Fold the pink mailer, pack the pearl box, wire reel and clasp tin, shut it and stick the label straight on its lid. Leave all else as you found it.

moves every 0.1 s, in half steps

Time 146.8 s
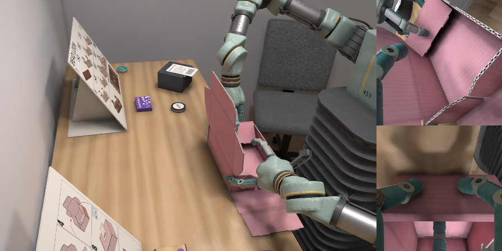C535 R539655474504598481596491473055t500468647i529517646m465521646e562561541 L553646426479538590591542503138t500590642i545474652m429444640e626619337

R503516500517500504500t500504498i495497498m509494499e489508467
R503516500517500504500e489510467
R501516501517500504500e489510467
R503516503517498504500t500501500e489512470
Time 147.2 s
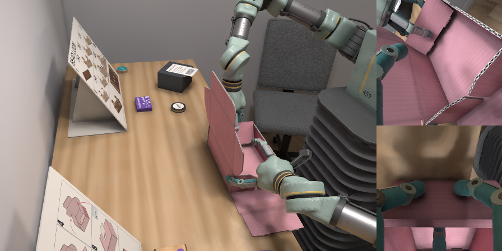C535 R539657474502599490596495472045t500472645i524514645m470517645e561562536 L553646426479538590591542503138t500590642i545474652m429444640e626619337

R503516506513500502500e490516480
R503516506e490522495
R503514506501500499500e491528505
R503514506497500497500t500504499i496498499m506496499e492530512
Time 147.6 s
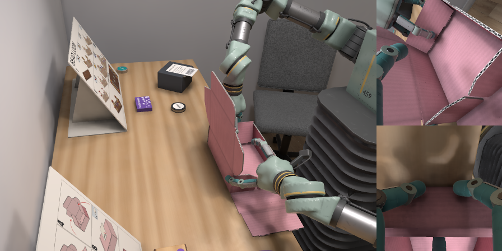C535 R539659475501600495596498472044t500473645i524514645m470517645e560564535 L553646426479538590591542503138t500590642i545474652m429444640e626619337

Ri495497499m508496499e495522513 Lt501479507m515532509
R503508503t500505499i494497499m509495498 Lt501479507
Rt500505499i494497499m509495498 Lt501479507
R503504500500498500500t500506499i494496498m510495497 Lt501479508
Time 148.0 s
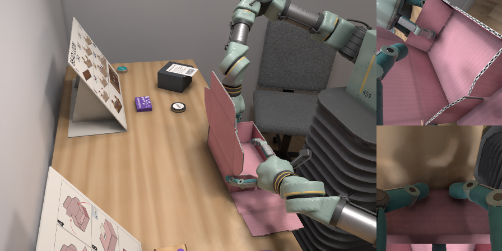C535 R539660475502600494596497472032t500478644i518511643m475514645e559566536 L553646426479538590591542503138t500590641i545474652m429444640e626619337

R501500501t500506499i494496498m511494497 Lt501479508
R503498503t500506499i493496498m511494497e498510507 Lt501479507
R503494506t500506499i493496498m512493496e498516513 Lt501479507
R503492506t500506498i493496497m513493495e498518515 Lt501479507
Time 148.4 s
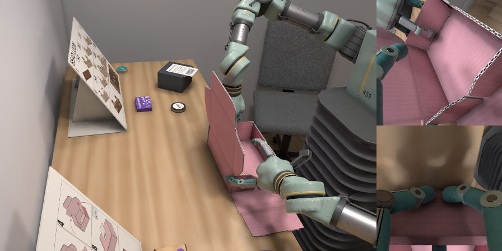C535 R539660475501600494596497473019t500485643i512507642m480512644e559567537 L553646426479538590591542503138t500590642i545474652m429444640e626619337

Rt500506498i493496497m513492495e498514513 Lt501479507
Rt500506498i494496497m514492494 Lt501479507
Rt500506498i494497498m515492493 Lt501479507
Rt500505499i495497498m515491493 Lt501479507
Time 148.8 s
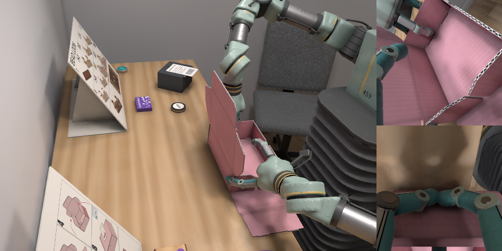C535 R539659476501600494596497473007t500491641i505503639m483509644e559568538 L554646426479538590591542503138t500590642i545474652m429444640e627619337

Rt500499502i503501503m507496498 Lt501479507
Rt500501500i500499500m510494495 Lt501479507
Rt500508496i491495494m518489489 Lt501479507
Rt500509495i489494493m520489488 Lt501479507
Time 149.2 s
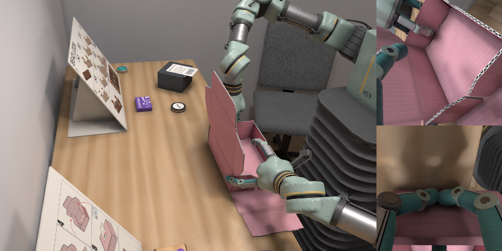C535 R539659476501600494596497473007t500491642i506504641m483510645e559568539 L554646426479538590591542503138t500590641i545474652m429444640e627619337

R501498504t500511494i488492492m522487486 Lt501479507m514533509
R500496506t500511494i487492491m523487486 Lt501479507
Ri486492490m524487485 Lt501479507
R500494506t500512493i486491489m524486484 Lt501479507
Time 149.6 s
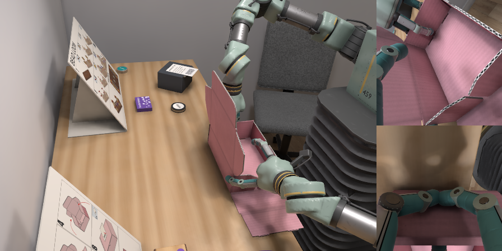C535 R539659476501600494596497473004t500494642i505503640m484509645e559568539 L554646426479538590591542503138t500590641i545474652m429444640e626619337

R500494508i485490489m525486483 Lt501479507
Rt500513492i484490488m526485482 Lt502478507
R500496508 Lt502478507
Lt502479507
Lt502479507
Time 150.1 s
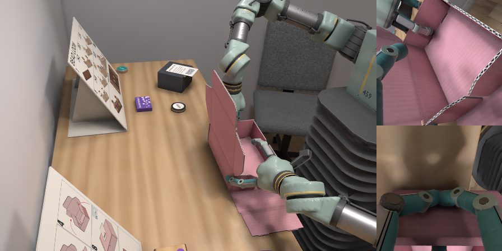C535 R539658476501600494596497473004t500494642i504503640m484509645e559568539 L554646426479538590591542503138t500590641i545474652m429444640e626619337

Lt502479507
Lt502479507
Lt502480508m516530510
R500500506t500509495i488492492m522488487 L503508500t501491504m508513506
R500502506t500506496i491494494m518490489 L503502503t500500499m499500500
R501504504t500504497i494495496m516491491 L503496503t500501500i502499501m498500499
R503504503t500503498i495497497m514492492 L501490504t500502500i503498501m496500498
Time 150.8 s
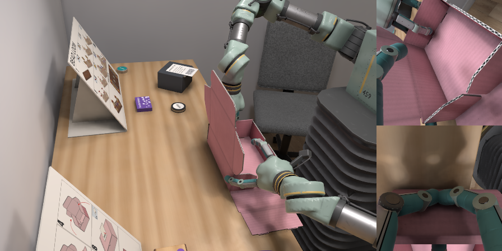C535 R538659477502600494596497473004t500492643i505502641m485508645e559568539 L553646426479538590590543503142t500592641i546474652m428443639e627619337

R504502499t500503498i496498498m512493493 L503482503t500503499i504498501m496500497
R504502496t500500501i501501501m506497497 L503480503t500508495i518490497m488498494
R503502497t500499500i501502501 L503482503t500511491i532481487m481499491
Lt500515487i540477480m483500493
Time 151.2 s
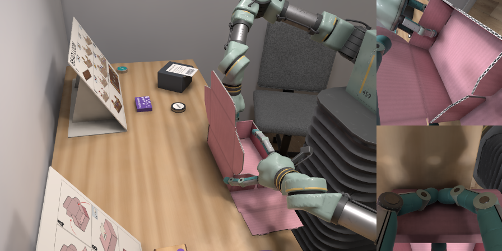C535 R539660476502600494596497473007t500491643i507503641m485508645e559568539 L554644426478538590590543504142t500602634i568461647m413442632e627618337

Li532481480m489502495
Ri500501501m505498498 Lt500505495i520489486m495503498
Rt500500501 Li509495492m497502499
Li504498496m498501499
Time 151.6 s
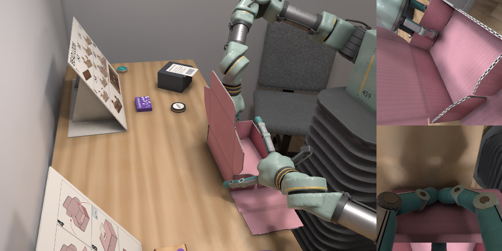C535 R539660476502600494596497473008t500490644i507503642m485508645e559569539 L553644426478538590590543504142t500610627i594446630m405444629e627618337

hold
Rt500502499i499501500m507497497
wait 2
Rt500502500
hold
L506494489
L510490469
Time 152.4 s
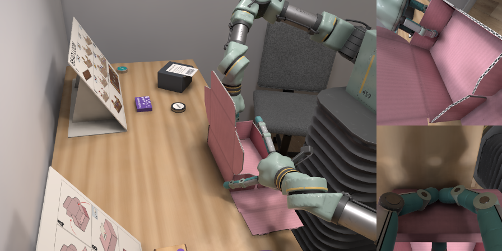C535 R539660476502600494596497473007t500491644i507503642m485509645e559569539 L554644426478538590590543504142t500609627i595446629m405445629e627618337

L514486450
L515484440
L517484438
L517484438
